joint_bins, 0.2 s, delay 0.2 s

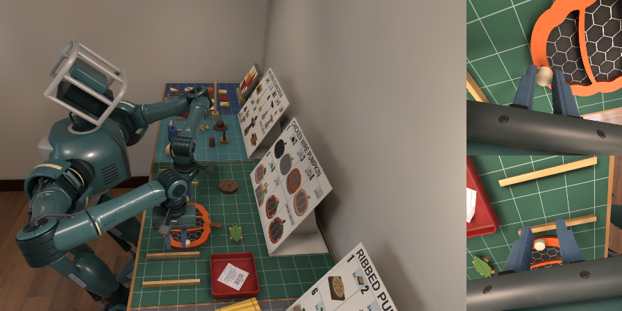R joints 123 55 -107 107 -70 95 -58, 421 -258 108, 0 0 -100, -95 -30 0, 30. L joints 110 15 -96 105 -72 85 -106, 368 -5 56, 0 0 -100, -24 -97 0, 21. Torso joints 255. Base. Camera 683 -907 863, -14 82 -55, 98 19 4

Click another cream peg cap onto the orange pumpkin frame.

128 128 128 128 128 128 128 71 126 127 125 129 124 126 129 0 128 128 128 128
